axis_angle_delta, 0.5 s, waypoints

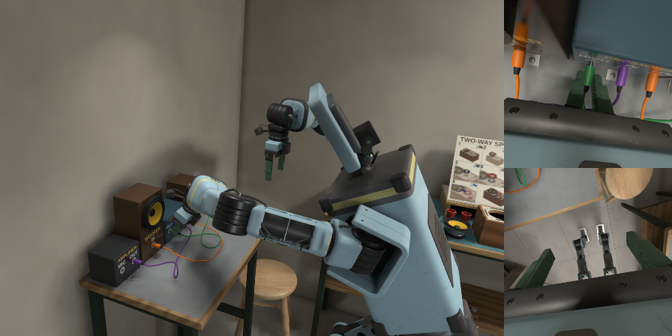R 427 -47 272, 0 0 -100, 0 -100 0, 110. L 700 167 53, 47 2 -88, 5 -100 0, 13. Camera 17 1095 742, 38 -86 -36, -90 -42 6

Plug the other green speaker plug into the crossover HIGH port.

right position: 0.2 0.0 -0.1; rotation: -0.05 0.98 -0.19 0.1
left position: 1.5 0.1 0.1; rotation: -0.02 -0.98 -0.22 1.1; gripper: 0.0
